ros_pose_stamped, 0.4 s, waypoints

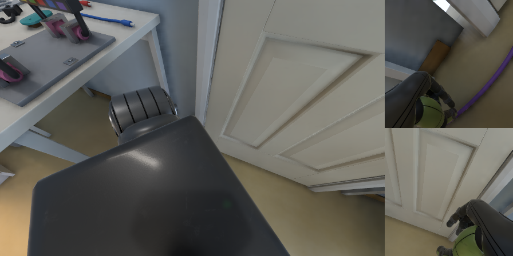R 498 -310 722, -19 27 -94, 82 57 -1, 23, tips 15 21 124, 15 74 126, 6 43 74, -10 40 66, -22 39 59. L 99 485 37, -10 25 -96, -84 -54 -5, 0, tips 15 -39 124, 17 -54 125, 6 -43 70, -10 -41 62, -22 -40 56. Base. Head 62 60. Camera 51 59 973, 24 44 -87, 88 -47 0
right_pose: {position: {x: 0.4983, y: -0.3099, z: 0.7218}, orientation: {x: -0.459, y: -0.872, z: -0.076, w: 0.151}}
right_gripper: {position: 0.0231}
right_thumb: {thumb_x: 0.0147, thumb_y: 0.0207, thumb_z: 0.1242}
right_index: {index_x: 0.0151, index_y: 0.0742, index_z: 0.1258}
right_middle: {middle_x: 0.0060, middle_y: 0.0434, middle_z: 0.0739}
right_ring: {ring_x: -0.0103, ring_y: 0.0403, ring_z: 0.0662}
right_little: {little_x: -0.0218, little_y: 0.0391, little_z: 0.0593}
left_pose: {position: {x: 0.0987, y: 0.4845, z: 0.0373}, orientation: {x: -0.870, y: 0.474, z: 0.105, w: 0.085}}
left_gripper: {position: 0.0000}
left_thumb: {thumb_x: 0.0149, thumb_y: -0.0387, thumb_z: 0.1238}
left_index: {index_x: 0.0166, index_y: -0.0538, index_z: 0.1254}
left_middle: {middle_x: 0.0059, middle_y: -0.0432, middle_z: 0.0700}
left_ring: {ring_x: -0.0097, ring_y: -0.0407, ring_z: 0.0616}
left_little: {little_x: -0.0216, little_y: -0.0399, little_z: 0.0558}
base: {forward: 0.0000, left: 0.0000, turn_left: 0.000}
head: {pan: 1.080, tilt: 1.046}

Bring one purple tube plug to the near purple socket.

right_gripper: {position: 0.0233}
right_thumb: {thumb_x: 0.0146, thumb_y: 0.0209, thumb_z: 0.1242}
right_index: {index_x: 0.0149, index_y: 0.0742, index_z: 0.1258}
right_middle: {middle_x: 0.0060, middle_y: 0.0434, middle_z: 0.0732}
right_ring: {ring_x: -0.0103, ring_y: 0.0401, ring_z: 0.0655}
right_little: {little_x: -0.0215, little_y: 0.0391, little_z: 0.0587}
left_pose: {position: {x: 0.0948, y: 0.4899, z: 0.0309}, orientation: {x: -0.870, y: 0.474, z: 0.105, w: 0.085}}
left_gripper: {position: 0.0169}
left_thumb: {thumb_x: 0.0149, thumb_y: -0.0237, thumb_z: 0.1238}
left_index: {index_x: 0.0158, index_y: -0.0690, index_z: 0.1257}
left_middle: {middle_x: 0.0059, middle_y: -0.0432, middle_z: 0.0739}
left_ring: {ring_x: -0.0097, ring_y: -0.0406, ring_z: 0.0647}
left_little: {little_x: -0.0208, little_y: -0.0382, little_z: 0.0584}
base: {forward: 0.0000, left: -0.0001, turn_left: 0.000}
head: {pan: 1.078, tilt: 1.046}
